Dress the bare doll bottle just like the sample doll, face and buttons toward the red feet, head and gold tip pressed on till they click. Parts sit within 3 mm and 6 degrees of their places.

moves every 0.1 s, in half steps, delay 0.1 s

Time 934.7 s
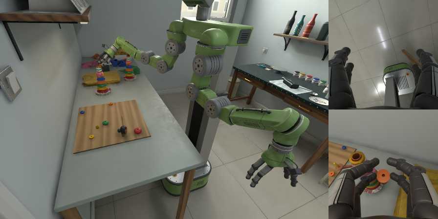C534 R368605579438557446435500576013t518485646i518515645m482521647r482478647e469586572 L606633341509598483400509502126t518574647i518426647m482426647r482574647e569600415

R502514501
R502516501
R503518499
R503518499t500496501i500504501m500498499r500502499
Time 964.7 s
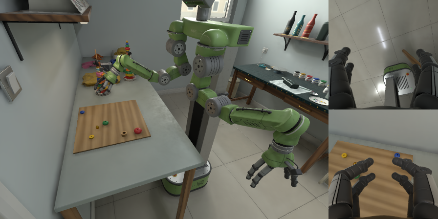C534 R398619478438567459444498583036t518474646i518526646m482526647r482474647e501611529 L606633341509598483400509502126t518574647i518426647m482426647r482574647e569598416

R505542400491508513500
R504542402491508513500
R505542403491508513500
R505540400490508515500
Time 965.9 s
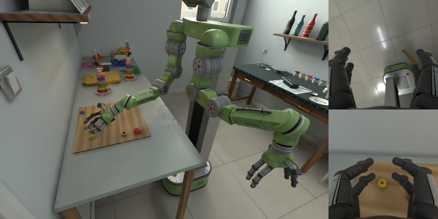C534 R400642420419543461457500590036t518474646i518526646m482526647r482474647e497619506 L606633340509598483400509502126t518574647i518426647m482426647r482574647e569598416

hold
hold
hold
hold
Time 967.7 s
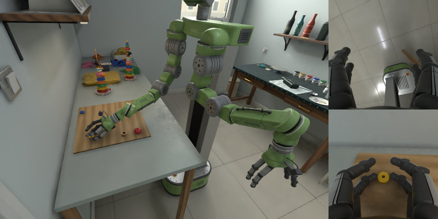C534 R399654419418542461457500590029t518478647i518522646m482522647r482479647e497620505 L606633340509598483400509502126t518574647i518426647m482426647r482574647e569598416

Rt500503499i500494499m500493498r500506498
Rm500494499
hold
Rt500501500
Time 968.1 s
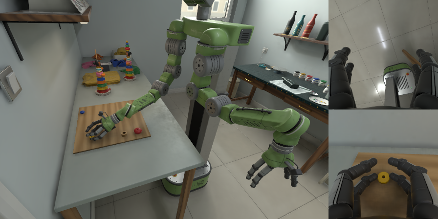C534 R399655419418542461457500590019t518481645i518517645m482520646r482480646e497620505 L606633341509598483400509502126t518574647i518426647m482426647r482574647e569598416

R501496503
R501490503
R501482503
R501476503
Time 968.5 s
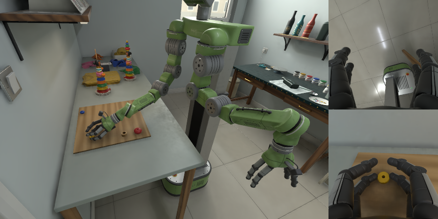C534 R400654419418542461457500590018t518482645i518516645m482520646r482480646e497620505 L606633340509598483400509502126t518574647i518426647m482426647r482574647e569598416

R501470503
R501468503
R501480503
hold
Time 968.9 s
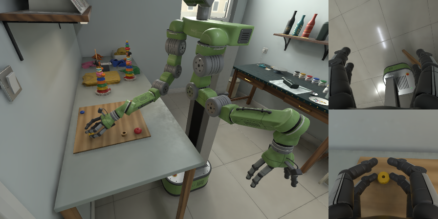C534 R400650419418542461457500590018t518482645i518516645m482520646r482480646e497619505 L606633341509598483400509502126t518574647i518426647m482426647r482574647e569598416

hold
hold
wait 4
R499490515500502500500
R497480530500504500500
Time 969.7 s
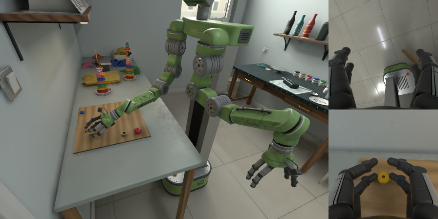C534 R400648419418542461457500590018t518482645i518516645m482520646r482480646e497619505 L606633340509598483400509502126t518574647i518426647m482426647r482574647e569598416

R495466552500508500500
R493454571500510500500
R491446584500512500500
R490442590500514500500
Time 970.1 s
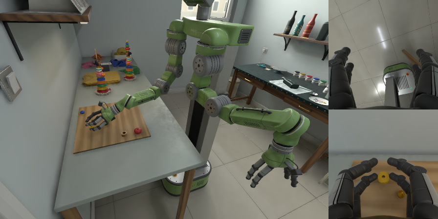C534 R398642429416542465461500592018t518482645i518516645m482520646r482480646e499620511 L606633340509598483400509502126t518574647i518426647m482426647r482574647e569598416

R489440592500514500500
R486442593500514500500
R486442593502514501500
R488440594502514501500
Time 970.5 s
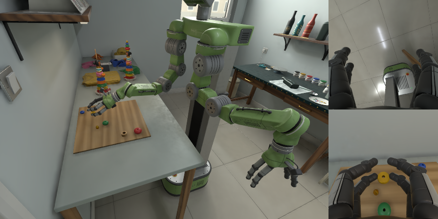C534 R396632445414542472469500595018t518482645i518516645m482520646r482480646e503619519 L606633341509598483400509502126t518574647i518426647m482426647r482574647e569598416

R489440592500514500500
R489442592500514500500
R489442592500516500500
R488442594500516500500
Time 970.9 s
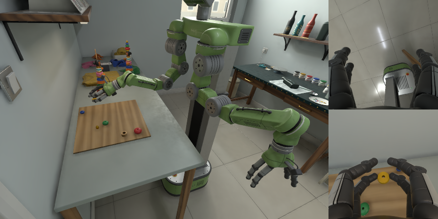C534 R393620465412542480478500597018t518482645i518516645m482520646r482480646e505617525 L606633341509598483400509502126t518574647i518426647m482426647r482574647e569598416

R488442594500514500500
R489442592500514500500
R489442592500514500500
R489442592502514501500
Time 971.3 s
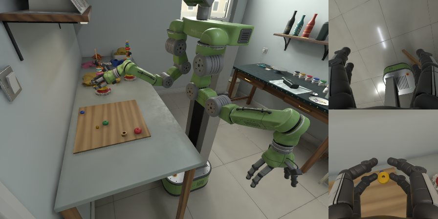C534 R390606487410542490489500599018t518482645i518516645m482520646r482480646e506615528 L606633341509598483400509502126t518574647i518426647m482426647r482574647e569598416

R488442594502514501500
R489442592500514500500
R489442592500516500500
R489442592500516500500
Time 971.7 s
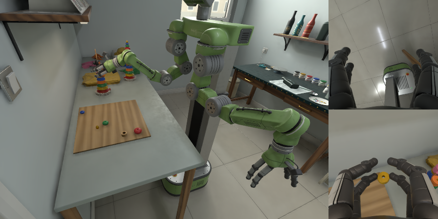C534 R388594506409542498498500600018t518482645i518516645m482520646r482480646e504611531 L606633341509598483400509502126t518574647i518426647m482426647r482574647e569598416

R489442592500514500500
R489442592500514500500
R489442592500514500500
R489442592500514500500
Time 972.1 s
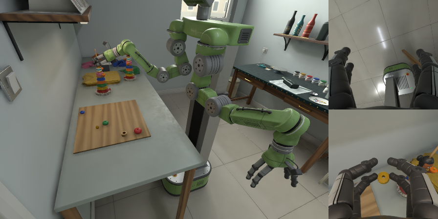C534 R385582525410542508509500600018t518482645i518516645m482520646r482480646e498606533 L606633341509598483400509502126t518574647i518426647m482426647r482574647e569598416

R489442592500514500500
R489444592500514500500
R489446587500514500500
R491450579502512501500
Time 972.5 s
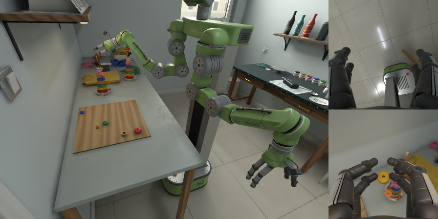C534 R383571542411542515517500599018t518482645i518516645m482520646r482480646e491599536 L606633341509598483400509502126t518574647i518426647m482426647r482574647e569598416

R494462561502508501500
R499474540500506500500
R500486521
hold
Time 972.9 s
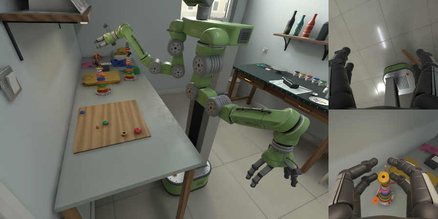C534 R381561558412543522524500597018t518482645i518516645m482520646r482480646e486593540 L606633341509598483400509502126t518574647i518426647m482426647r482574647e569598416

hold
hold
hold
hold
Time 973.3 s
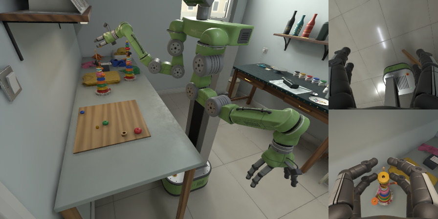C534 R381561558412543523525500597018t518482645i518516645m482520646r482480646e486593540 L606633341509598483400509502126t518574647i518426647m482426647r482574647e569598416

Re464534503
hold
R502500501
hold
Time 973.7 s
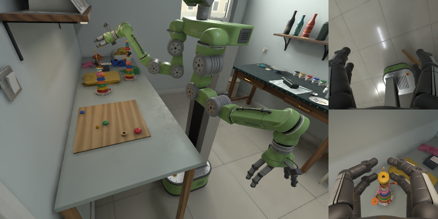C534 R381561558412542523525500597018t518482645i518516645m482520646r482480646e484594540 L606633341509598483400509502126t518574647i518426647m482426647r482574647e569598416

hold
hold
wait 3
R487502507e486502504
R471504511e470504504 Le500500500
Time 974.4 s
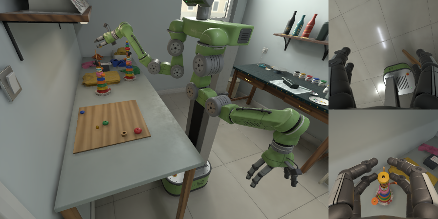C534 R381561558412542523525500597018t518482645i518516645m482520646r482480646e485594540 L606633341509598483400509502126t518574647i518426647m482426647r482574647e569598416

R458504514e467498507
R456504514e473492508
R466508511e484496505
R482510508e492502502
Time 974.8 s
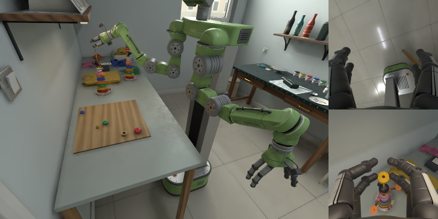C534 R372562561413543523525500597018t518482645i518516645m482520646r482480646e478593542 L606633341509598483400509502126t518574647i518426647m482426647r482574647e569598416

R495510504e499508502
R501510503e504510500
R502514501e504512500 Le500498500
R501514503
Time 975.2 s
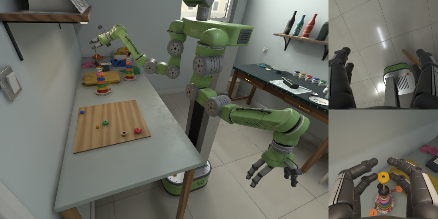C534 R370565561412543523525500597018t518482645i518516645m482520646r482480646e478594542 L606633341509598483400509502126t518574647i518426647m482426647r482574647e569598416

R501518503
R504522502
R504530502
R504536502
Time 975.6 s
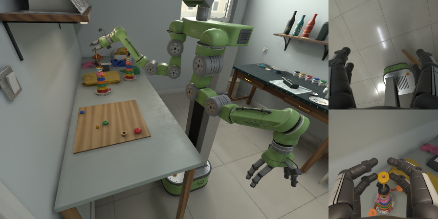C534 R370569561412543523525500597018t518482645i518516645m482520646r482480646e479597542 L606633341509598483400509502126t518574647i518426647m482426647r482574647e569597416

R504544502
R502546501
R501546503
R502542501m500495499r500505499
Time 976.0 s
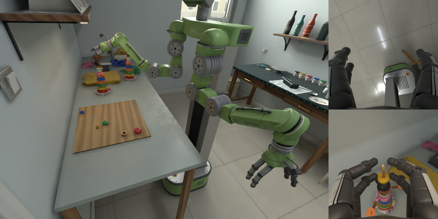C534 R370579561412543523525500597018t518482645i518516645m482520646r482480646e483602541 L606633341509598483400509502126t518574647i518426647m482426647r482574647e569597416

R504534502t500497500i500503500m500498499r500502499
R502524501t500493501i500508501m500504500r500497500
R501512503t500490501i500511501m500507500r500493500
Ri500510501m500508500r500492501
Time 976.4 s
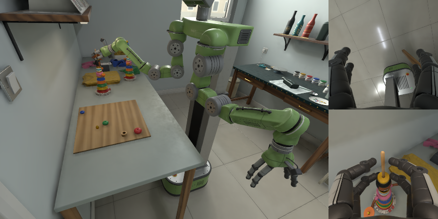C534 R370586561412543523525500597026t518478646i518520646m482522646r482478646e486606541 L606633341509598483400509502126t518574647i518426647m482426647r482574647e569597416

hold
Rm500503500r500497500
R504498500
R514488499
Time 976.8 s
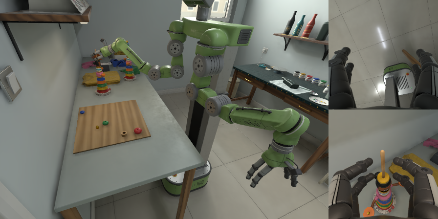C534 R370586561412543523525500597040t518472646i518528646m482528646r482472647e486606541 L606633341509598483400509502126t518574647i518426647m482426647r482574647e569597416

R528476495
R544468483
R551466469t500497500i500503500m500503500r500497500
R556474444500498500500t500492500i500508500m500508500r500492500
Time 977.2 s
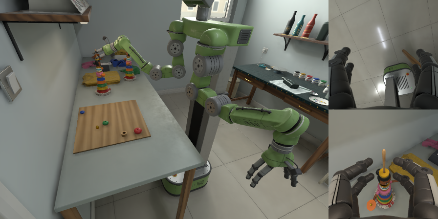C534 R377581558412542523525500597040t518472646i518528646m482528646r482472646e488605540 L606633341509598483400509502126t518574647i518426647m482426647r482574647e569597416

R558484420
R556494405500496500500
R554500402500494500500
R552506401499492497500
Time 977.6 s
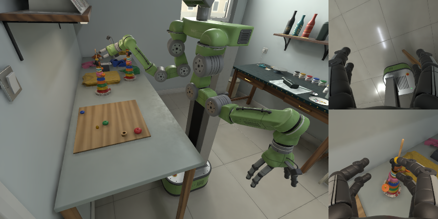C534 R389578541411542521523500597055t518465646i518535646m482536646r482465646e496607535 L606633341509598483400509501126t518574647i518426647m482426647r482574647e569597416

R548512401499490497500
R543518400499486497500
R541524399500484496500
R540528399502482496500
